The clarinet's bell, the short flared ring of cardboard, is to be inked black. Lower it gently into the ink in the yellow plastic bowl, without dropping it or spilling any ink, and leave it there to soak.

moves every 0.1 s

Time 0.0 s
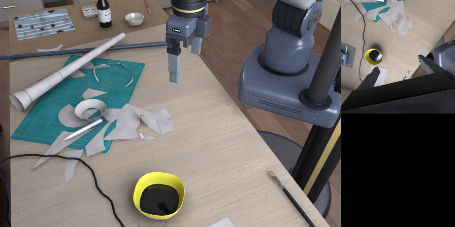C543 R509606399501600500541499591110e569522452

R500499501500500500460
R498501503499500500460
R494505507498499501460
R486510514497498501460
R477516521496498501460
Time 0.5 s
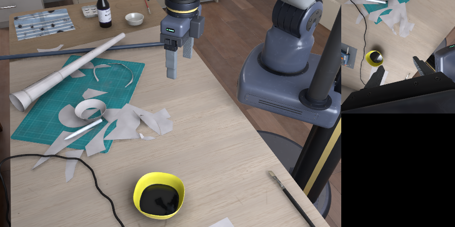C543 R504609403500600497540503592077e568522453

R470522527494498502460
R467524529493497503460
R465524531493496503460
R465524531494496503464
R465525531494497503500
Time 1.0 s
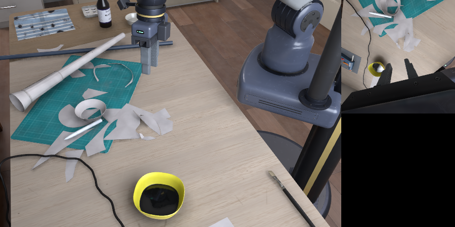C543 R487621416497599486534515593037e558525456

R466524531493497503500
R465524531493496503500
R465524531493496503500
R466524530493497502500
R466524532493497502500
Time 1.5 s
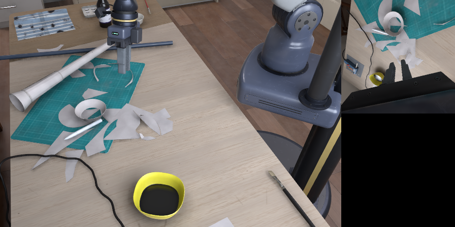C543 R468635432494596472527529592019e541533462

R466524531493497503500
R467524530493497503500
R466525530493496503500
R466526529493496503500
R470528522493497503500
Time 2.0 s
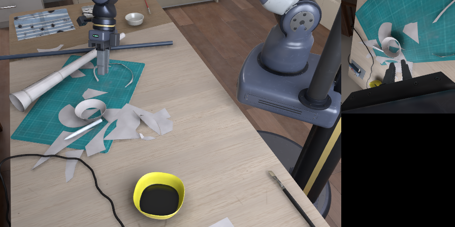C543 R447651450493590457519543588019e523548472

R475530515494497503500
R483528505495498502500
R490522498497499502500
R496515495498499501500
R499508495
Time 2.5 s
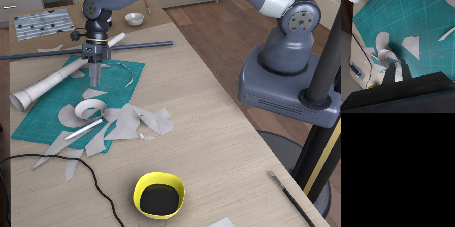C543 R440663451492587451515550585019e513562476

R501504497
R501500499500500501500
hold
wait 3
R502498501
hold
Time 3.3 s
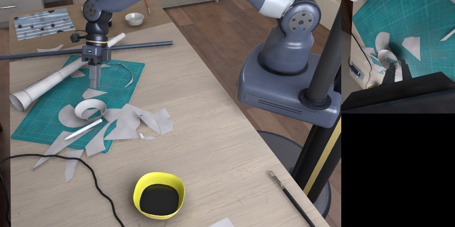C543 R440664450492587451514550585019e513563476

R502498501
hold
hold
R501499499
R502503496
R502507493
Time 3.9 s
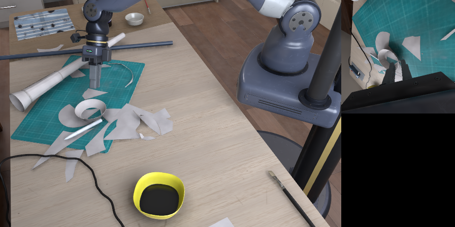C543 R440664449492587451514550585019e513563476

R502512490
R502514489500500500496
R502515489
R501512491500500500496
R500508495
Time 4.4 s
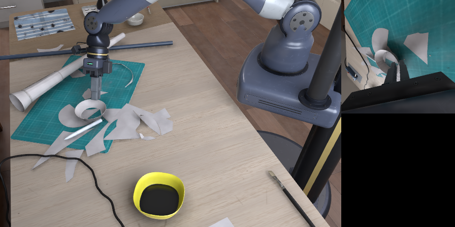C543 R440672444492587451515550585011e511567473

R500506497
hold
hold
R502499501500500500497
hold
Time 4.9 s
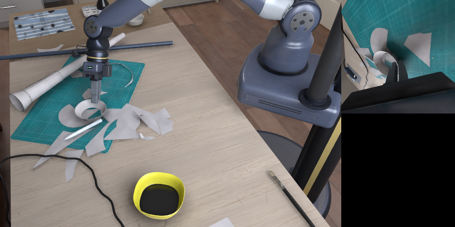C543 R440674443492587451515550585005e510568472

R501499500500500500497
hold
hold
hold
R502493500
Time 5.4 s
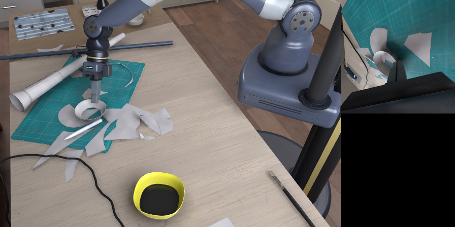C543 R440674443492587451515550585002e510568472

R502485499500500501506
R504473495
R507466490
R513467479502495500500
R519474468504490500500
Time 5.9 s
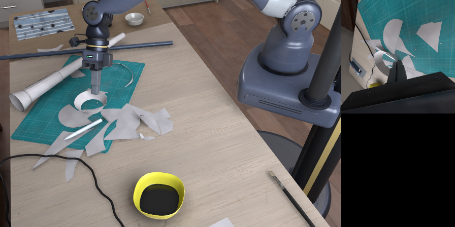C543 R443660438492587451512549586002e516558469

R524483461505487501500
R526490458504486501500
R527493456504486501500
R527493455505487501500
R527493456505487501500
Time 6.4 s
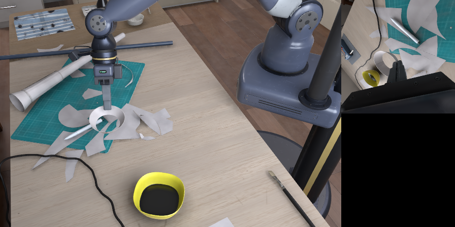C543 R457655415502591459489541591002e522551455

R527493455504486501500
R527493456504486501500
R527493456505486502500
R527493455505486502500
R526493456504487501500
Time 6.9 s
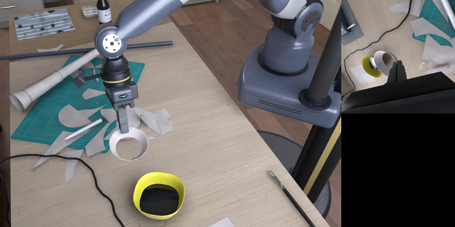C543 R473651388509595470462531587002e530549441

R526493456504487501500
R526493457505486501500
R523496461504488501500
R520500467503490501500
R516503474502493501500
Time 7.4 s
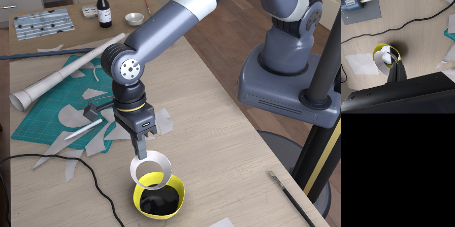C543 R484649369513597480444524579002e535552427

R512505481501496500500
R507504489500498500500
R504503494
hold
hold
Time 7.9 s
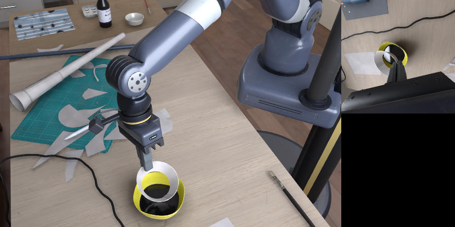C543 R488652362513597481440523577002e536554423

hold
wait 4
R500503501
R501508501501500500500
R502514501
R503517501501499500500
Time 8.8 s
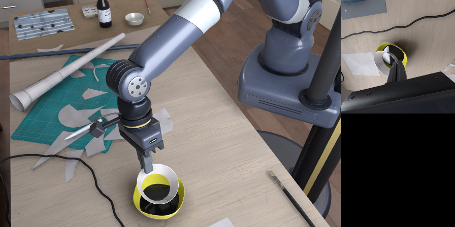C543 R488655363513598482441522577002e535556422

R502518501
R501517501
R501513501
R501511501
R501509500
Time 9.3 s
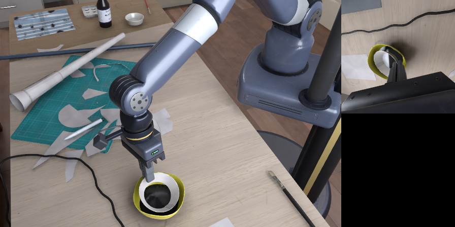C543 R488663363514598483440522577002e534560420

R500507500
R500505500
R500504501
R501503501
hold
